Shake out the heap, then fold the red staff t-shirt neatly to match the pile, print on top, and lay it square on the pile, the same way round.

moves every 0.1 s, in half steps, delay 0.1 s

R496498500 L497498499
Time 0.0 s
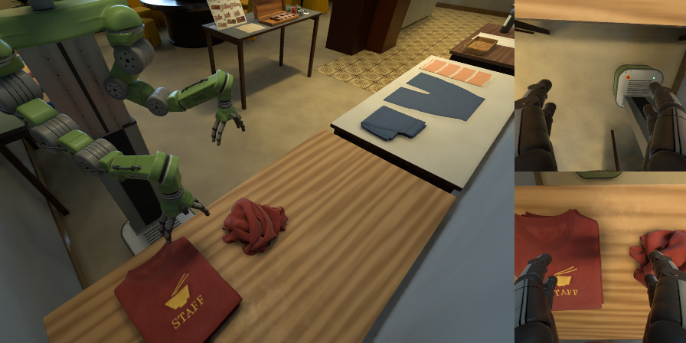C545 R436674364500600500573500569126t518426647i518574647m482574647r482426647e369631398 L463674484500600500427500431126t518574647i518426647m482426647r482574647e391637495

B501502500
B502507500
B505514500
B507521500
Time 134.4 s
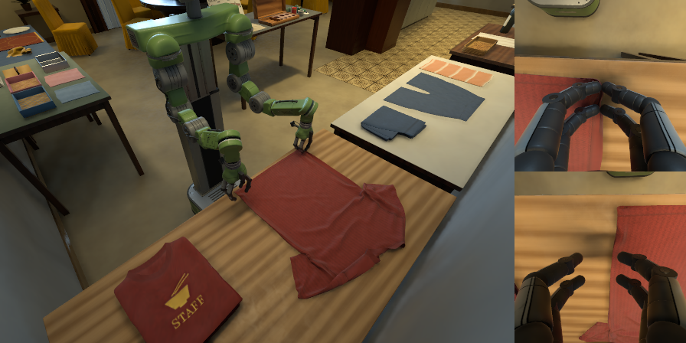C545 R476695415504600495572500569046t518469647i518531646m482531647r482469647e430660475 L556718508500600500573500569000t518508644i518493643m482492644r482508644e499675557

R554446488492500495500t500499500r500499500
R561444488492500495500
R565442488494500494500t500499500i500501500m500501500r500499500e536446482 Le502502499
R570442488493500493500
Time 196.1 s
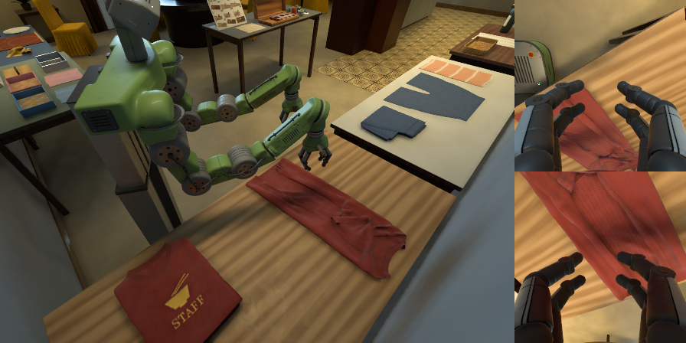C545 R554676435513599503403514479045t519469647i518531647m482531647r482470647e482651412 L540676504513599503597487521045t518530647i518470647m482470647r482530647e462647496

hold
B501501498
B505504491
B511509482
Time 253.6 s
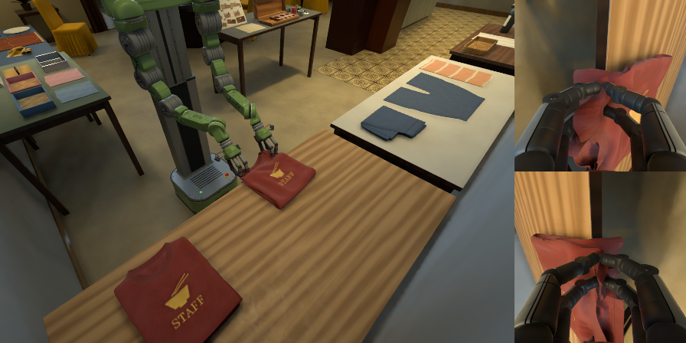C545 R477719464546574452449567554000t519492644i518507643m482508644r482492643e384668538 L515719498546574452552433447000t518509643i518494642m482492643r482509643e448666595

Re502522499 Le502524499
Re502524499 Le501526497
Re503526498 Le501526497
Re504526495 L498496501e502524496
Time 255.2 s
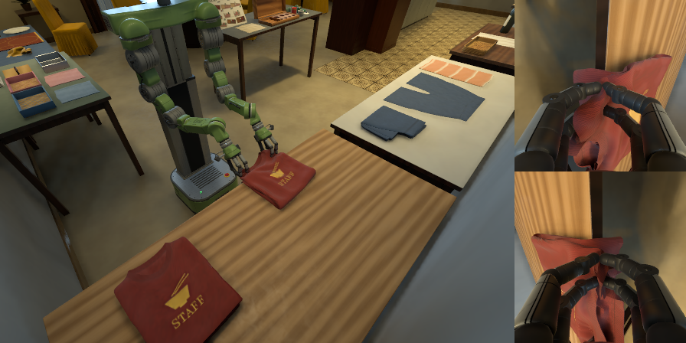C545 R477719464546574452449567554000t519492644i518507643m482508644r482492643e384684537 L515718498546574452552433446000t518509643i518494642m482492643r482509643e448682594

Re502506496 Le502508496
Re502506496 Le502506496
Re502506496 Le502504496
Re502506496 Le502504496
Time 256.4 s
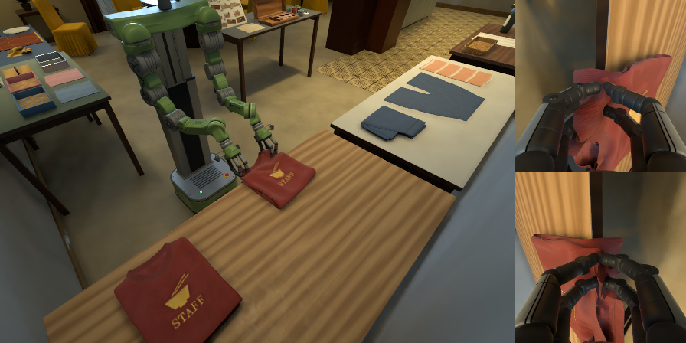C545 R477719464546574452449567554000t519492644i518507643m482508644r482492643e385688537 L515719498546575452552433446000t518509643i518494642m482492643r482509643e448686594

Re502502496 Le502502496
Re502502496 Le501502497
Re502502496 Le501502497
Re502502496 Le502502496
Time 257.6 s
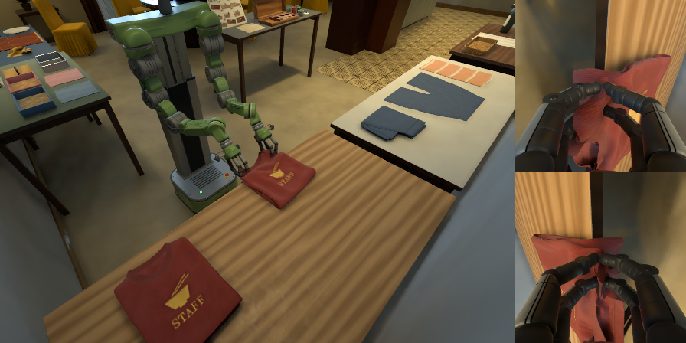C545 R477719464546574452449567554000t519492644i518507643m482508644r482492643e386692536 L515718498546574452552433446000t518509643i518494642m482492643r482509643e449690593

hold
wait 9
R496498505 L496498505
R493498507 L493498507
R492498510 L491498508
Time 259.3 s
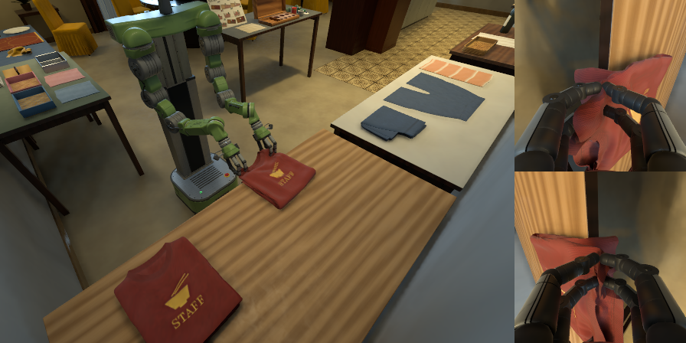C545 R475719466546574452448567554000t519492644i518507643m482508644r482492644e384693538 L514718499546574452552433447000t518509643i518495642m482492643r482509643e448690595

R497498502t500513494i500483492m500480490r500519490 L498500504t500482491i500525486m500527485r500473485
Rt500509496i500488495m500486494r500513494 Lt500487494i500517491m500519490r500480490
R498498504t500499500i500500501m500498500r500501500 L497498502t500499500i500501500m500503499r500495499
Rt500491501i500510503m500508502r500491502 L497498502t500508502i500489504m500491503r500507503
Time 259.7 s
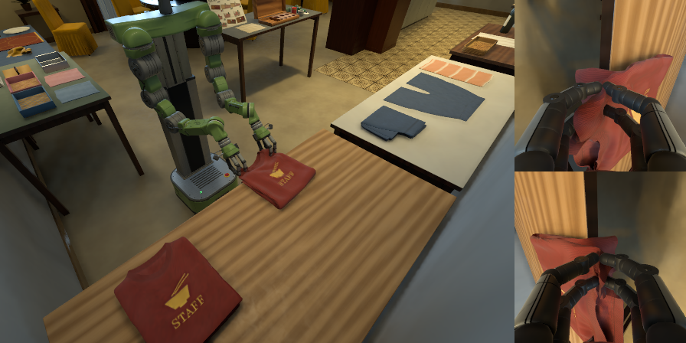C545 R475719466546574452449567554000t519491645i518507643m482508644r482492644e384693538 L514719500546574452552433446000t518509644i518495643m482492643r482509644e448691595

Rt500490502i500512504m500510503r500490503 Lt500509502i500486504m500489503r500509503
R498500501m500510502r500490502 L499500503t500509502i500487503m500489503r500510502
Rt500497501i500504501m500505501r500496501 Lt500503501i500494501m500495501r500505501
Rm500501500 Li500499500m500499500r500501500
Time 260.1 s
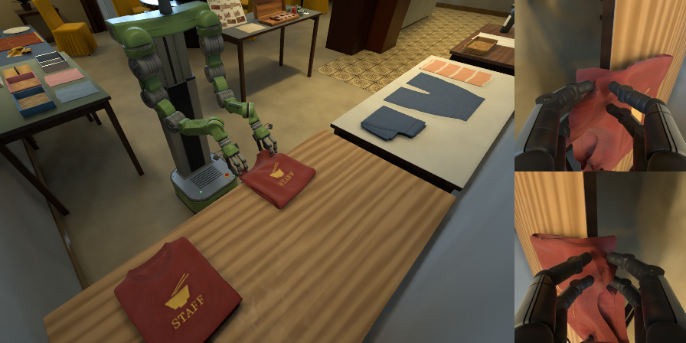C545 R475719467546574452449567554021t519482647i518518647m482518647r482482647e384693538 L513719500546574452552433446021t518519647i518482646m482481647r482518647e447691595

Rt500498500i500502500m500502500r500498500 L498498501t500502500i500498500m500498500r500502500
hold
R498498504i500502500 L497498502
hold
Rt500498500i500502500m500502500r500498500 Lt500502500i500497500m500498500r500503500
R497500502t500497500i500503500m500503500r500497500 L499500503
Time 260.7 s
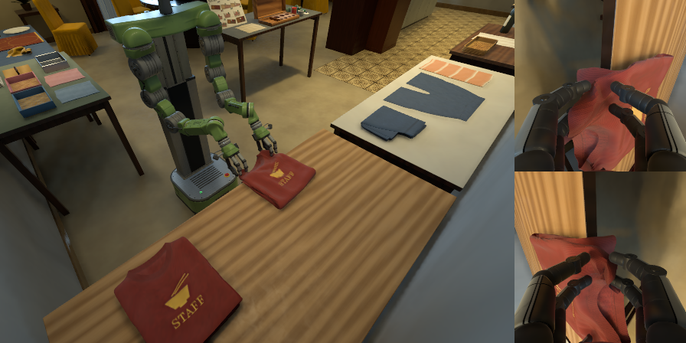C545 R475719467546574452449567554025t519480647i518520647m482520647r482480647e383693538 L513719500546574452552433446026t518521647i518479647m482479647r482521647e447691596

Rt500498500r500498500 L498500504499500498500t500502500m500498500
R496500505498500497500t500496500i500505500m500505500r500495500 L494500506498500497500t500504500i500496500m500496500r500504500
R494498509494500494500t500498500i500502500m500502500r500498500 L492498510494500494500t500502500i500498500m500498500r500502500
R490500511491500494500t500494500i500506500m500506500r500494500 L488500515491500494500t500505500i500495500m500494500r500505500
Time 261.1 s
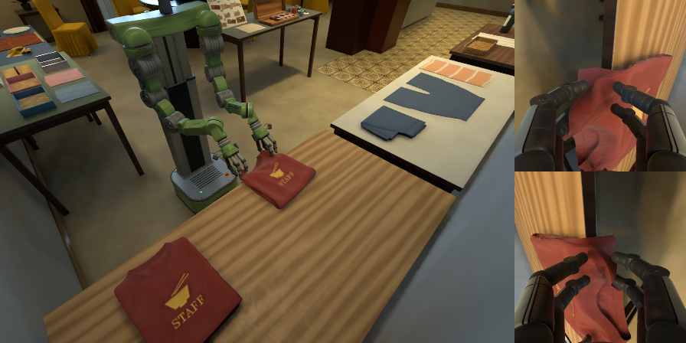C545 R474720467547573451449568553033t519476647i518524647m482524647r482476647e382693539 L513719501547573451550432447033t518524647i518476647m482476647r482524647e446691597

R488500512493500493500t500498500i500502500m500502500r500498500 L484502517492500495500t500502500i500498500m500498500r500502500
R488500515493500493500t500494500i500507500m500506500r500493500 L484502517494500494500t500506500i500494500m500493500r500506500
R488500515492500495500t500498500i500502500m500502500r500498500 L483500518493500493500t500502500i500498500m500498500r500502500
R488500515494498494500t500493500i500507500m500507500r500493500 L481502519493500493500t500507500i500493500m500493500r500507500
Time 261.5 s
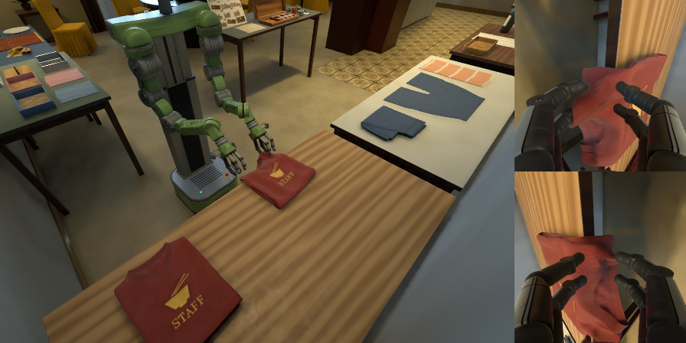C545 R472719470551568447453573549043t519471647i518529647m482529647r482471647e377695542 L510719504551568447547427451042t518529647i518471647m482471647r482529647e443694602

R488500515493498493500t500498500i500502500m500502500r500498500 L483502518494500494500t500502500i500498500m500498500r500502500
R488502515493500493500t500494500i500507500m500507500r500493500 L484502517494500494500t500506500i500493500m500493500r500507500
R488500515491500494500t500498500i500502500m500502500r500498500 L486502516491500494500t500502500i500498500m500498500r500502500
R488502512490500492500t500493500i500507500m500507500r500493500 L488504515489500490500t500507500i500493500m500493500r500507500
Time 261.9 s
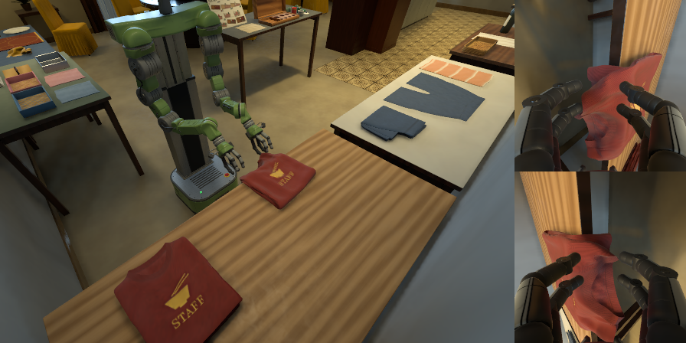C545 R469720473554563444457578545053t519465647i518534647m482534647r482466647e372697546 L506720508554563444544422455053t518534647i518466647m482466647r482534647e439696609

R490504511489500490500t500498500i500502500m500502500r500498500 L488504515488500488500t500502500i500498500m500498500r500502500
R490504511488502488500t500494500i500507500m500507500r500493500 L488504512488500488500t500506500i500493500m500493500r500507500
R490504511487500487500t500498500i500503500m500503500r500497500 L488504512488500488500t500502500i500497500m500498500r500503500
R490504511487500487500t500493500i500507500m500508500r500493500 L488504512485500488500t500507500i500492500m500493500r500507500
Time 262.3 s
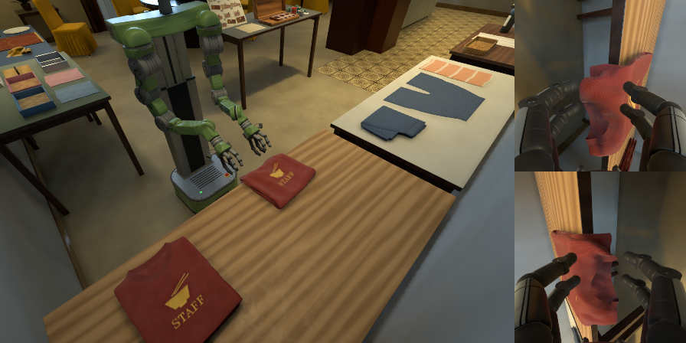C545 R467720475558553439463585539064t519460647i518539647m482539647r482461647e365699550 L504720510559553439537415461063t518540647i518461647m482461647r482539647e435698616

R489504509487500490500t500498500i500502500m500502500r500498500 L490506511485500488500t500502500i500498500m500498500r500502500
R489506509487500490500t500493500i500507500m500507500r500493500 L490506511488500488500t500507500i500493500m500493500r500507500
R490506511487500487500t500498500i500503500m500503500r500497500 L490506511488500488500t500502500i500497500m500497500r500503500
R490506511487500487500t500493500i500508500m500508500r500492500 L491508512485500488500t500507500i500492500m500492500r500508500
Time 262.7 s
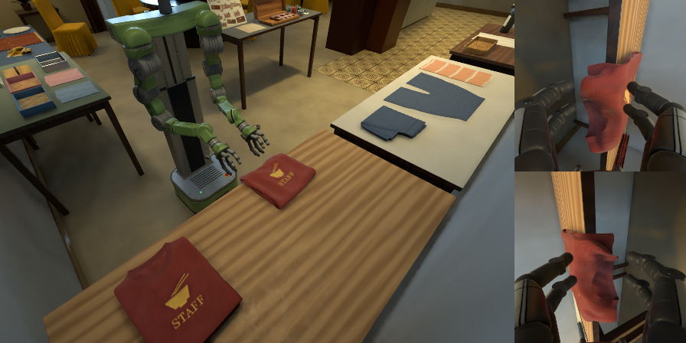C545 R465721476562544435470590531072t519456647i518543647m482544647r482457647e359700554 L502721512563543435530410469072t518544647i518456647m482457647r482543647e432699623

R492508510485500488500t500497500i500503500m500503500r500497500 L492508510485500488500t500503500i500497500m500497500r500503500
R492508510485500488500t500492499i500508499m500508499r500492499 L492506510487500487500t500507500i500493500m500492500r500508500
R492508510488500488500t500497499i500503499m500503499r500497499 L492506510488500488500t500503500i500497500m500497500r500503500
R491508508488500488500t500493500i500508500m500507500r500492500 L494508509488500488500t500507499i500493499m500492499r500507499
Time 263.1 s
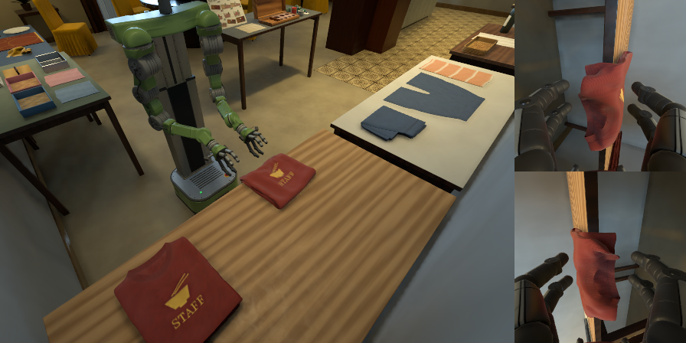C545 R464723478566529431480596521088t519448646i518551647m482551647r482449647e354701556 L500723514566529431520404479087t518551647i518449647m482449647r482551647e430701628

R491508508487500487500t499500500i500501500m500501500r500499500 L493508507487500487500t500502499i500498499m500498499r500502499
R491508508485500488500t500495500i500505500m500506500r500494500 L493510507485500488500t500506500i500493500m500493500r500507500
R494508509487500490500t500492500i500508500m500508500r500492500 L494508506487500490500t500508500i500491500m500492500r500509500
R497504507493500493500 L495504503i500492500
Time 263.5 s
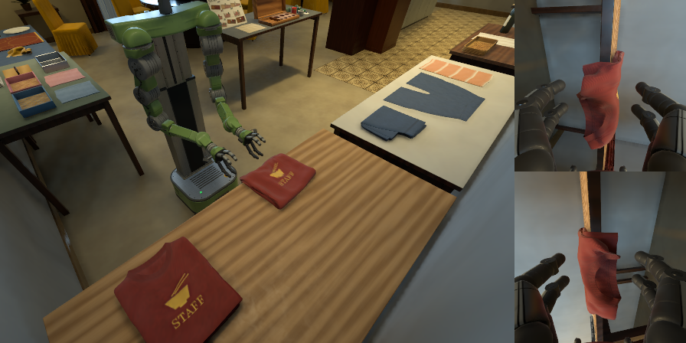C545 R462724480568517429488599512097t518443646i518556647m482556647r482444647e351702558 L499725515568517429512401488098t518557646i518443647m482443647r482557647e429702631

L497500502498500497500
hold
hold
hold
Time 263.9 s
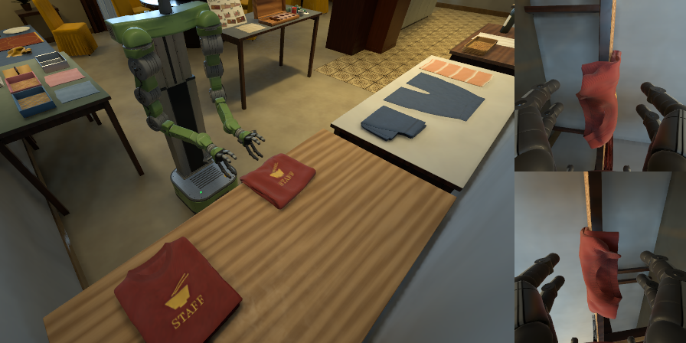C545 R462725480569514429491599510110t519437647i518563647m482562647r482437647e350703558 L498725516569514429509401490110t518563646i518437646m482438647r482563647e429703631

R506508494496500498500t500498500i500502500m500503500r500498500 L506506491497500499500t500502500i500498500m500497500r500502500
R512514485494500494500i500503500r500497500 L515512482495500496500t500501500i500499500m500498500r500501500
R517514482494500494500t500497500i500504500m500504500r500496500 L517514478494500494500t500504500i500496500m500496500r500504500
R517514482492500495500r500498500 L516514476493500493500t500502500i500498500m500499500r500502500
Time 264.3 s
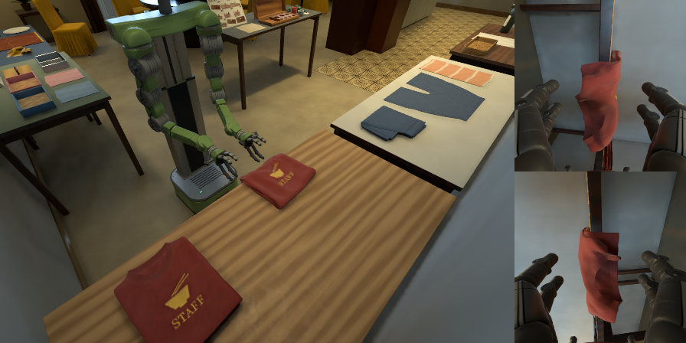C545 R464727478569510428493600507115t519435646i518565647m482565647r482435647e353704557 L501727513569510428507401493113t518564646i518436646m482436647r482564647e430704629

R517512482492500495500t500497500i500503500m500503500r500497500 L517512478493500493500t500504500i500496500m500496500r500504500
R517510482494500494500 L517508478494500494500t500501500i500499500m500498500r500501500
R516506481493500493500t500496500i500503500m500504500r500496500 L518506480494500494500t500504500i500496500m500496500r500504500
R518504480494500494500t500498500m500502500r500498500 L520504479494500494500t501501500i500498500m500499500r500501500
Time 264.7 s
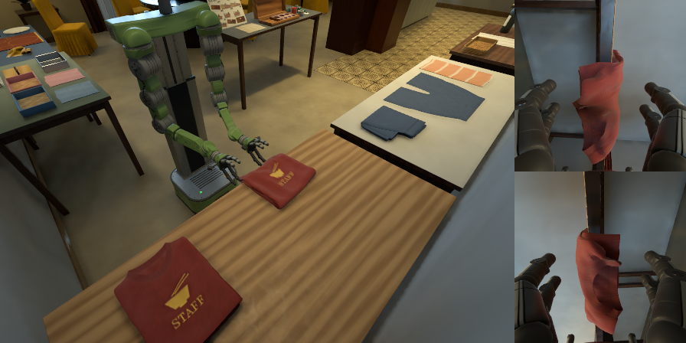C545 R468729474569503428497600502122t519431646i518569647m482569647r482431647e359705554 L505729508569503428502400498120t518568646i518432646m482432647r482568647e432705622

R521500477495500496500t500498500i500502500m500502500r500498500 L521502477495500496500t501503500i500497500m500497500r500503500
R523498476496500498500t500499500r500499500 L524498474496500498500m500499500r500501500
R525498473498500497500i500501500m500501500r500499500 L527498472m500498500r500502500
R526498470498500497500t500499500i500501500r500499500 L529496471498500497500i500499500
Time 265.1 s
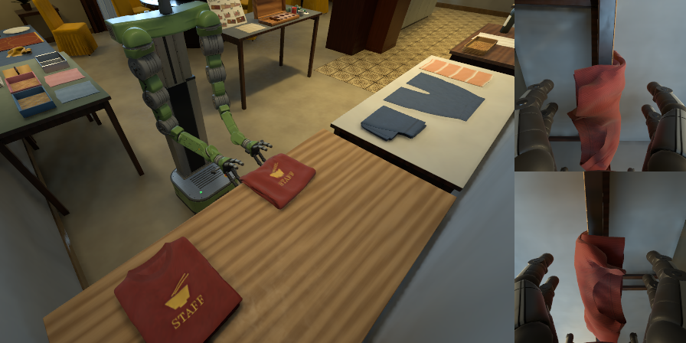C545 R473729469569498428501600499126t519428646i518571647m482572647r482429647e365705550 L510729502569499428499400501126t519572646i518428646m482429647r482571647e436705614

R526496470 L527496472
R527496472497500499500m500501500 L527496472497500499500t500501500
R525494473496500498500 L524496474496500498500
R520494476498500497500t500499500i500501500r500499500 L520494479i500499500m500499500r500501500
